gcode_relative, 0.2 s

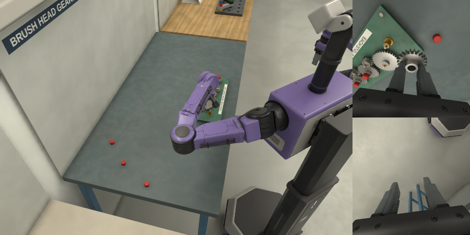R 363 -491 181, 0 0 -100, -9 100 0, 50. L 454 251 114, 31 -3 -95, 11 99 0, 25. Base. Camera -385 858 1063, 62 -34 -71, -50 -87 -1

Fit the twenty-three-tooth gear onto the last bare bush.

T2 G91 G1 X-1.9 Y-39.9 Z-11.0 A-0.2 B0.2 C-3.1 S15.2
